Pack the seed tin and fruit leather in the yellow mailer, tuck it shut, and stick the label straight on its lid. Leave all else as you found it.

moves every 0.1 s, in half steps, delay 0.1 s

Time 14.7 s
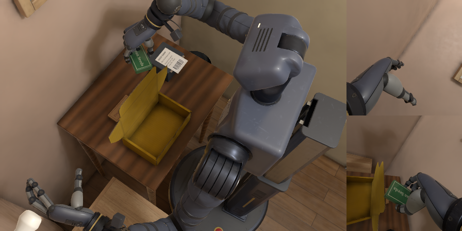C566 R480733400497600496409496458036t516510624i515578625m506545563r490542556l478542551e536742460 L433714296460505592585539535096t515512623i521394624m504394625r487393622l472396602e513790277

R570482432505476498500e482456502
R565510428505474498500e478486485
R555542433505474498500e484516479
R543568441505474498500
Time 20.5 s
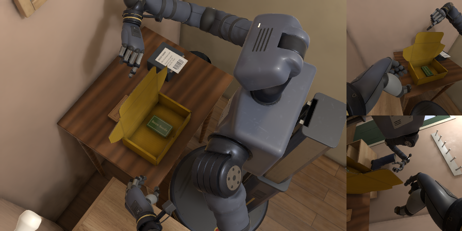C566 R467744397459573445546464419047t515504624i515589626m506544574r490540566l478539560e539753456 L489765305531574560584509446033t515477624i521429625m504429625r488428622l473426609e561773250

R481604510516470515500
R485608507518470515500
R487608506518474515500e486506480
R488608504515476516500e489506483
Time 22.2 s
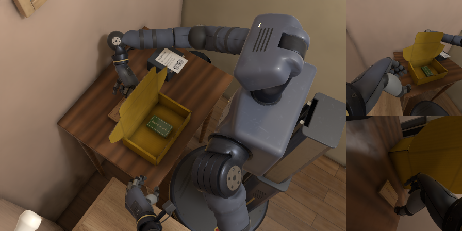C566 R459803399463577447582500443047t515504624i515589626m506544574r490540566l478539560e532760442 L489765305531574560584509446033t515477624i521429625m504429625r488428622l473426609e561773250

R491552484t500505500i500496500
R493540489
R498522495t500504500i500496500
R499508497t500504500i500496500
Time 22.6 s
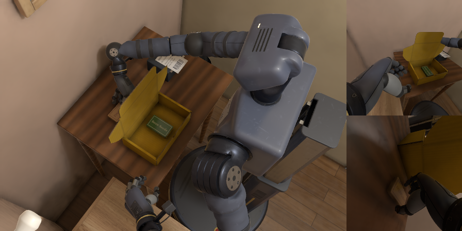C566 R457814395463577447582500443042t515508624i515586626m506544574r490540566l478539560e529762436 L489765305531574560584509446033t515477624i521429625m504429625r488428622l473426609e561773250

Rt500504500i500496500
Rt500504500i500496500
Rt500503500i500496500
Rt500503500i500495500
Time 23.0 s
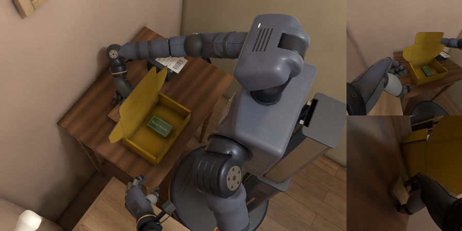C566 R457815395463577447582500443035t515512624i515581626m506544574r490540566l478539560e529762435 L489765305531574560584509446033t515477624i521429625m504429625r488428622l473426609e561773250

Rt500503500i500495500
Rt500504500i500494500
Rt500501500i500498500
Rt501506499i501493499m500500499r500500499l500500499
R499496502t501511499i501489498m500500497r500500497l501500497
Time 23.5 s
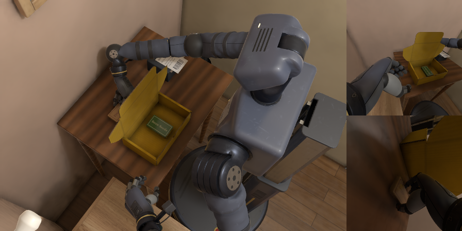C566 R457815395463577447582500443031t515514625i515577626m506544574r490540566l478539560e529762435 L489765305531574560584509446033t515477624i521429625m504429625r488428622l473426609e561773250

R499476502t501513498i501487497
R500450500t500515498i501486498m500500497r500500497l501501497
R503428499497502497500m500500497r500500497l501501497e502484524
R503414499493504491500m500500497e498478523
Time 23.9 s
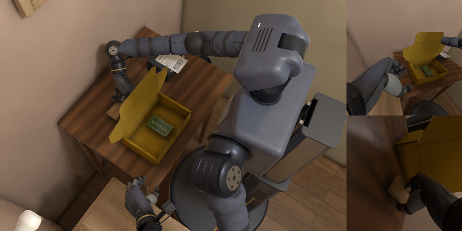C566 R457808395463577447582500442029t515515624i515575625m506544571r490540563l479539556e529761437 L489765305531574560584509446033t515477624i521429625m504429625r488428622l473426609e561773250

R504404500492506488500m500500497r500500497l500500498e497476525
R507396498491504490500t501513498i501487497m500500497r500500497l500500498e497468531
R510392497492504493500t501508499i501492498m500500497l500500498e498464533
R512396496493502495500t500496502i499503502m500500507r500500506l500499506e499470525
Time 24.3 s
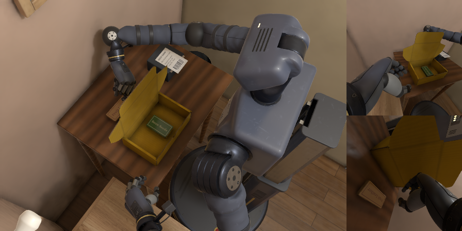C566 R458786394467576444579491440008t516530622i516561623m506544567r490540559l479540554e529756443 L489765305531574560584509446033t515477624i521429625m504429625r488428622l473426609e561773250

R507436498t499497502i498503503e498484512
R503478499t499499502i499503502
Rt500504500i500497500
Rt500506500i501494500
